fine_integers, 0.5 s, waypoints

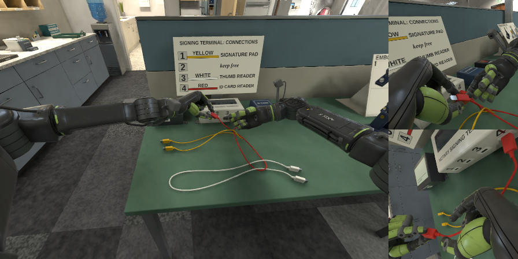R 592 -78 126, -39 92 7, 63 32 -70, 16, tips 15 25 124, 15 68 125, 7 44 74, -10 40 66, -21 39 59. L 571 -5 150, 17 -71 -68, -80 30 -52, 2, tips 16 -35 124, 16 -58 126, 7 -45 65, -10 -42 58, -21 -41 53. Base. Head 5 39. Camera 108 8 450, 77 7 -63, 9 -100 0
59197,-7760,12613,-12468,-8458,-3134,1615,1479,2501,12418,1518,6836,12535,668,4395,7418,-971,4001,6602,-2119,3917,5925,57141,-510,15005,13136,-23574,11383,180,1613,-3454,12438,1616,-5794,12587,675,-4474,6507,-1040,-4222,5781,-2144,-4057,5253,0,0,0,935,6807

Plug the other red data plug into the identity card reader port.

59204,-7779,12683,-12490,-8438,-3132,1621,1493,2518,12418,1497,6858,12530,664,4404,7437,-977,4079,6541,-2093,3928,5925,57229,-514,15029,13197,-23523,11361,18,1769,-4178,12241,1709,-5156,12370,672,-4482,6509,-1059,-4249,5766,-2067,-4022,5283,-10,-8,-2,925,6810
